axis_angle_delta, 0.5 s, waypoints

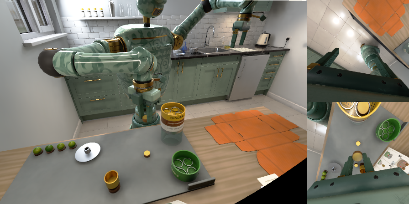R 430 -309 1045, 1 0 -100, 97 22 1, 29. L 424 392 1232, 0 0 -100, 0 -100 0, 110. Base. Camera 781 -557 1366, -66 55 -51, 64 77 -2

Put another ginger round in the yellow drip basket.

right position: -0.6 14.7 1.1; rotation: 0.07 0.02 1.00 6.0; gripper: 2.7
left position: 0.0 0.0 0.0; rotation: -0.97 -0.10 -0.23 0.1
base: 0.0 0.0 0.0
